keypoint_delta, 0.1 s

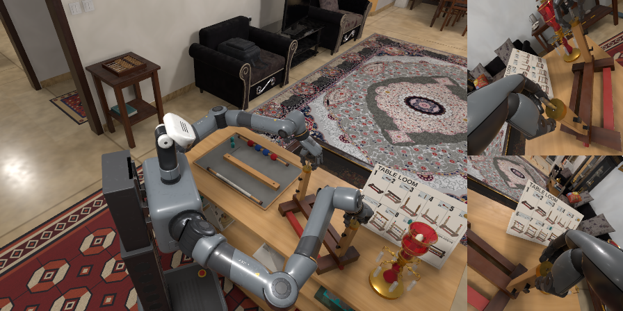R 461 932 691, -1 100 -1, 90 2 43, 29, tips 15 24 123, 25 66 124, 6 73 124, -14 43 56. L 353 929 995, 0 100 1, -89 -1 45, 22, tips 18 -28 123, 26 -71 125, 6 -62 122, -14 -43 56. Base. Camera 1223, 1 66 75, 100 -2 0

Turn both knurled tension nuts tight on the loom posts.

R501500498515500509483500491t506523493i500496499m500485495r500500500 L499499496517500493483500508t500491498i499510498m500500501r500500500 B500500500
